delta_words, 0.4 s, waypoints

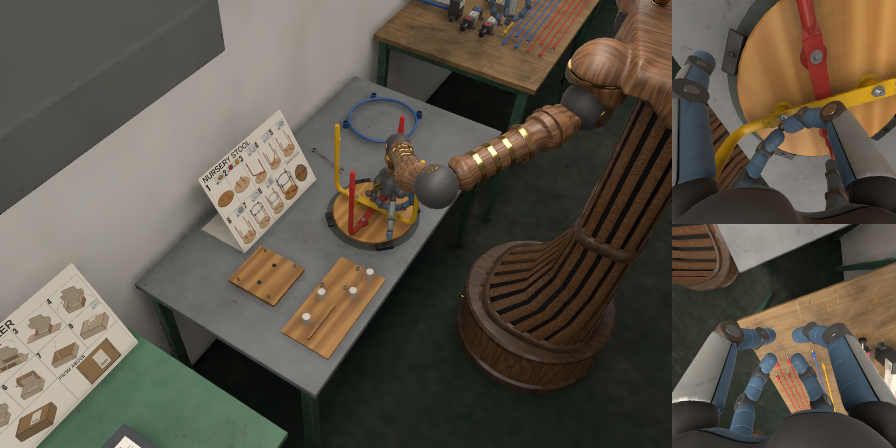R 655 1191 2082, 0 100 0, 13 0 99, 40, tips 0 -30 179, 30 0 179, 0 30 179, -29 0 178. L 200 1511 1387, 1 100 -1, -99 1 12, 6, tips 0 12 163, 121 0 174, -1 -13 163, -122 0 174. Base. Camera 1579, 1 75 66, 100 -1 0

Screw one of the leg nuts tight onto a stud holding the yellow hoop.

R right 0 open 1i500500500m500500500r500500500 L down 10 tipaway 0 close 6t500496497i501500500m500505496r500500500 B500500500
